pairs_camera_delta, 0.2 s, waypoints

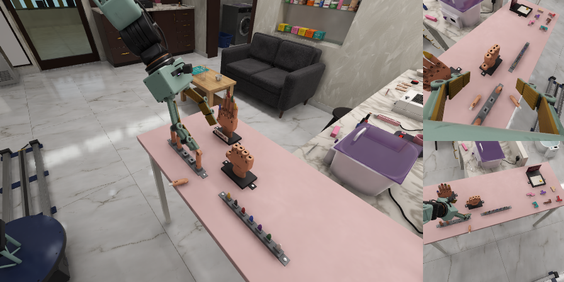R -27 -28 662, 50 78 37, -40 59 -70, 139. Camera 1395, 3 -76 -65

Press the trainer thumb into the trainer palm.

position x=-5 y=+10 z=+0 rotation rx=+0.1 ry=+7.5 rz=+6.6 grip=-40
